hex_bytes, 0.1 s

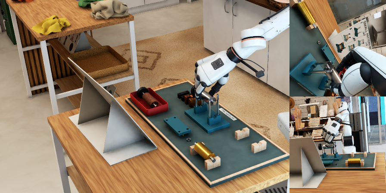R 165 869 1654, -21 86 47, -91 0 -41, 16, tips 23 40 176, 24 90 178, 9 64 89, -15 61 79, -31 59 72. Camera 994, -4 46 89, 100 8 0

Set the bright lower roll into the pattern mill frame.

8537FA887800800800FE3800800800800800800800800800800800800800800800
